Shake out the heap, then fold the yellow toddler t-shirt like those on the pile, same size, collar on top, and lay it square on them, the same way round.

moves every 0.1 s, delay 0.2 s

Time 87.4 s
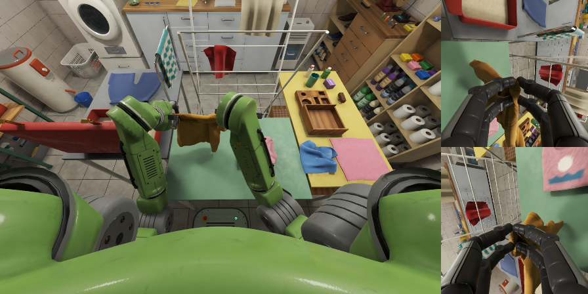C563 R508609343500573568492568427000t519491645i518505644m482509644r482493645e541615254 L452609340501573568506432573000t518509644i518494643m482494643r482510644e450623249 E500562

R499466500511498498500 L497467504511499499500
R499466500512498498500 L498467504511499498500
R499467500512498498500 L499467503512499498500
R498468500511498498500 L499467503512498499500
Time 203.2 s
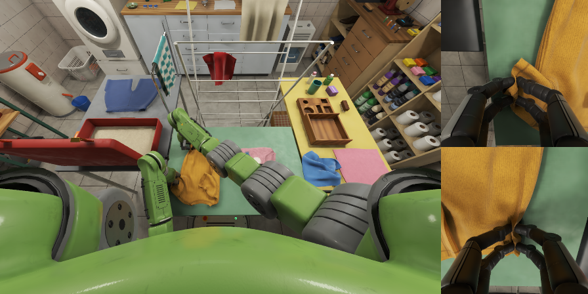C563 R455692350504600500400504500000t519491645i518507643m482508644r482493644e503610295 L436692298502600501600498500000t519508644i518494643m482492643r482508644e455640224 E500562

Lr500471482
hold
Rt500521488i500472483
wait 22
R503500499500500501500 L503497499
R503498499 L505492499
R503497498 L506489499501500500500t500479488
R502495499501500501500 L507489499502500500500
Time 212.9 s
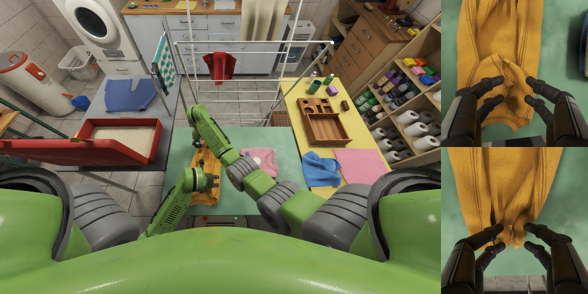C563 R475684350500600500400500496035t519474646i518525647m482525647r482475647e519624286 L483681294513597521599487503037t519526647i518473647m482473646r482527647e433638219 E500562

R510483498500494500500 L496488496497494501500t500501500i500499500m500499500r500501500
R510483498500495500500i500501500m500501500 L496489495498495501500
R507490498499497500500 L498493497499497500500
R503496499
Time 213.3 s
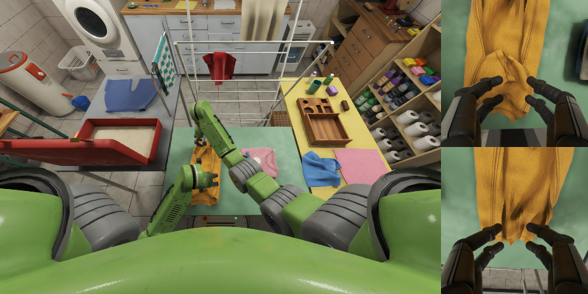C563 R479678350499600501401499488039t519473646i518528647m482528647r482472647e521624285 L482677293511598519599487511039t519528647i518472647m482472646r482528647e434638220 E500562

hold
hold
R516497497500495500500 L493498501499500501500
R531494494501490500500 L485497502498501502500
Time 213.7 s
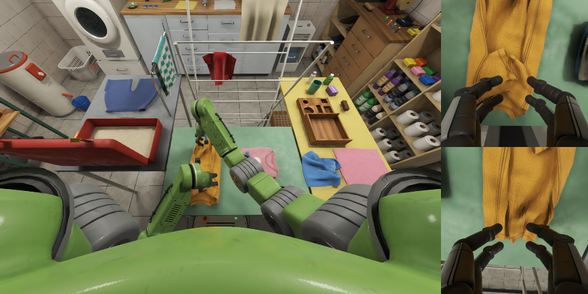C563 R480676350499600500401499487040t519472646i518528647m482528647r482472647e522624285 L481676293511598518598487513040t519528647i518472647m482472646r482528647e434638220 E500562

R536492492501488500500 L482497503498501502500
R535492491500488499500 L483498504499501502500
R532494491499488499500 L484498506498501502500
R529495490499489500500 L485498508498501502500
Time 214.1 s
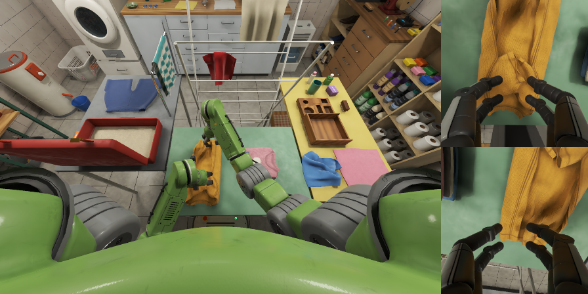C563 R492674347499600501404499473040t519472646i518528647m482528647r482472647e527626281 L475675294509598516599489512040t519528647i518472647m482472646r482528647e437637219 E500562

R524495489500489499500 L487499508498501501500
R519496488500488499500 L489499508499501502500
R515497486500487500500 L491499509499501502500
R513497485500486501500 L493499510498501502500t500499500i500501500m500501500r500499500
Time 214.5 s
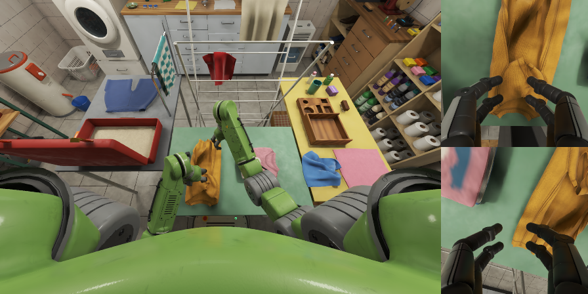C563 R503672343500600501410500457040t519472646i518528647m482528647r482472647e534627275 L469675297508599512599491510040t519528647i518472647m482472646r482528647e442637220 E500562

R511497483500485501500 L494500511498501502500
R510498482501485501500 L494501513499502501500
R510498481501486501500 L494501515499502501500
R510498479500486501500 L494500515498501501500t500499500i500501500m500501500r500499500
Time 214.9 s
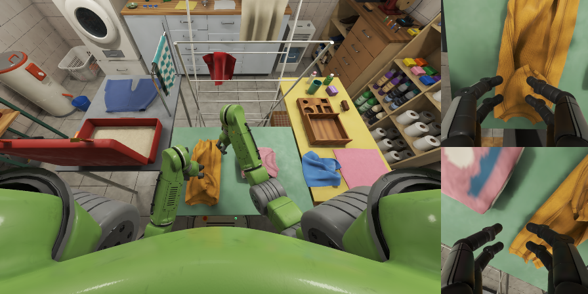C563 R509671336498600501423499436040t519472646i518528647m482528647r482472647e539628266 L465675303506599510599493508038t519527647i518473647m482473646r482527647e446638226 E500562

R509498477500486501500 L494500517499501502500
R508498475501486501500 L494501518499502502500
R508498474501485501500 L495501520499502501500
R507499472500485501500 L496501521499501501500
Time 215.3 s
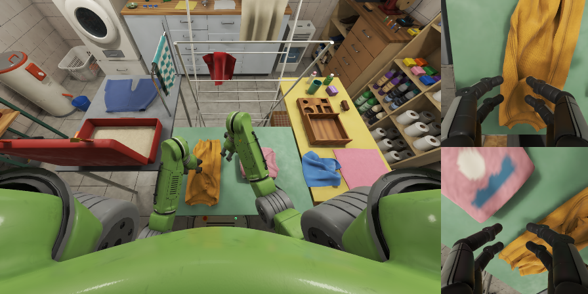C563 R513670328496600502436498423040t519472646i518528647m482528647r482472647e542629259 L462675310504600507600495506037t519526647i518473647m482473646r482527647e447638233 E500562

R506499471500486501500 L496502522499501502500
R505499469500486501500 L496502523499502502500t500499500i500501500m500501500r500499500
R505499468500485501500 L497502525499502501500
R505499467500485501500 L498503526499501501500
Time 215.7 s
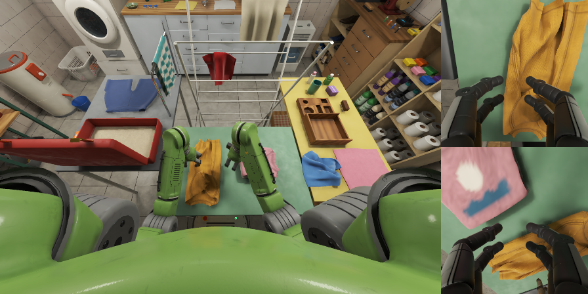C563 R515669316493600502455499411040t519472646i518528647m482528647r482472647e546629247 L460676320502600504600497504036t519526647i518474647m482474646r482526647e449638243 E500562

R504499465500486502500 L498503527499501501500
R502500464500486502500 L498503527499502501500t500499500i500501500m500501500r500499500
R501500462500485501500 L499504529499502501500
R501500464500486501500 L499504528499501501500
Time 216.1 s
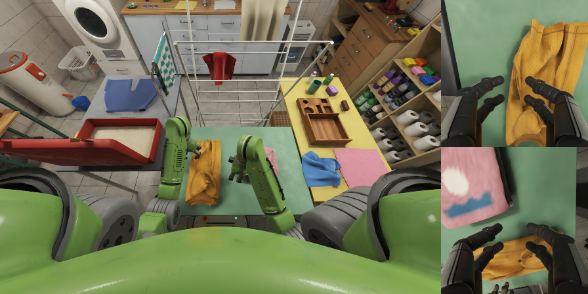C563 R517669301491600501476499403040t519472646i518528647m482528647r482472647e552628234 L459678332501600502600499502035t519525647i518474647m482474646r482526647e451637255 E500562

R501500477500492501500 L500501517
L500499505t500501500
hold
hold
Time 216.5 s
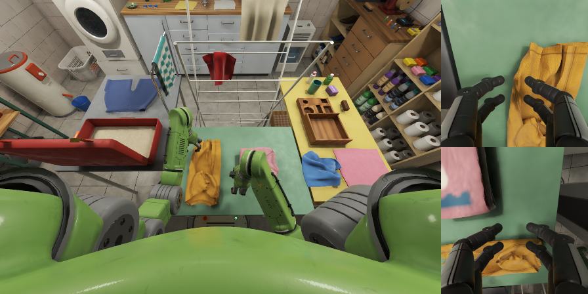C563 R517669290489599501491500400040t519472646i518528647m482528647r482472647e558626223 L459679341500600499600500500033t519524647i518475646m482475646r482525647e451635267 E500562

hold
R500500499
R500501499
R499501499
hold
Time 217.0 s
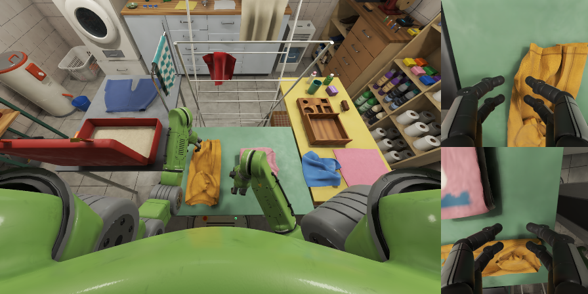C563 R518669290489599500491499400040t519472646i518528647m482528647r482472647e559626223 L459679341500600500600500500034t519525647i518475646m482475646r482525647e452635267 E500562

hold
hold
L501504504499507497500t500501500i500498500m500498500r500502500
L502509510499513495500t500503500i500497500m500497500r500503500
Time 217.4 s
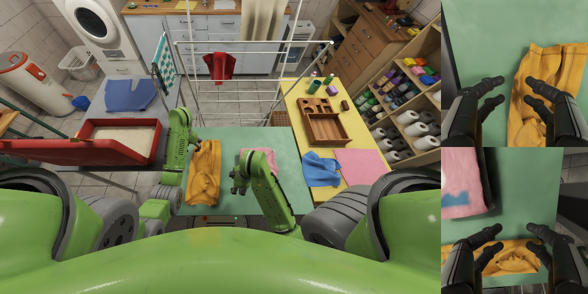C563 R517669290489599500491499400040t519472646i518528647m482528647r482472647e559626223 L459679341500600500600500500034t519525647i518475646m482475646r482525647e452635267 E500562

L502510512499515493500i500497500m500497500r500503500
L502510510499515493500i500497500m500497500r500503500
L501509508500515493500t500502500i500497500m500497500r500503500
L501509505500515493500
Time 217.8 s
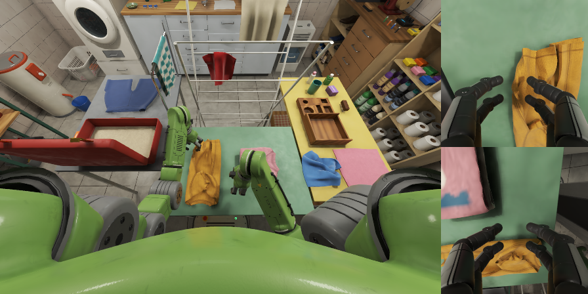C563 R517669290489599500491499400040t519472646i518528647m482528647r482472647e559626223 L460683345508600497598492482039t519528647i518473647m482473646r482528647e451635271 E500562

L500508502500509496500
L500509501
L501509501
L501508500
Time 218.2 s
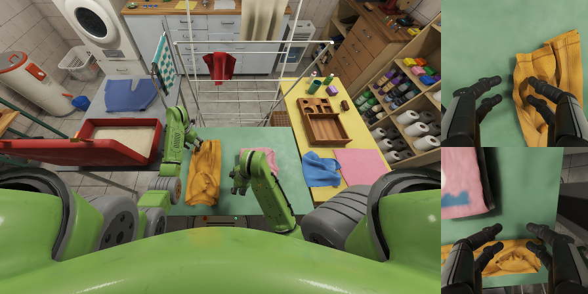C563 R517669290489599500491499400040t519472646i518528647m482528647r482472647e559626223 L460687347515599494593484466043t519530647i518470647m482470646r482530647e450634274 E500562

L500508500
L500507500
L500504499
R500500499
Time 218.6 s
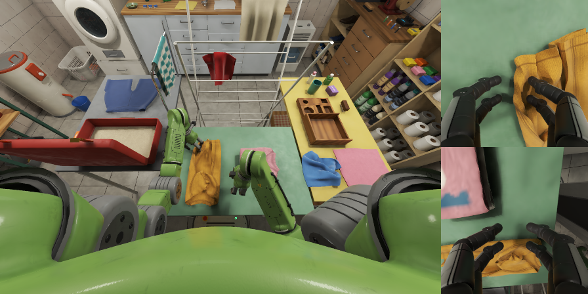C563 R517669290489599500491499400040t519472646i518528647m482528647r482472647e559626223 L460691348514599495593485466043t519530647i518471646m482471646r482530647e450635274 E500562

Lm500499501
hold
Lt500499500i500499501r500499500
Lt500497499i500502500m500502500r500496499
Lt500492498i500510498m500509498r500489497
Lt500488497i500516496m500516496r500483496
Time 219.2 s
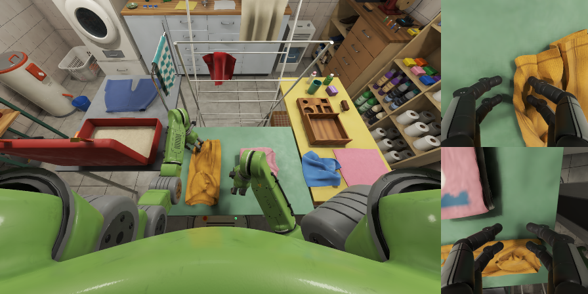C563 R517670290489599500491499400040t519472646i518528647m482528647r482472647e559626224 L460691348514599495593485466041t519529646i518471646m482471646r482529646e450635275 E500562

Li500515497m500515497
Lt500495499i500507499m500507499r500493499
Lt500499501i500501501m500501501r500499501
L500499499i500498502m500498502r500502502
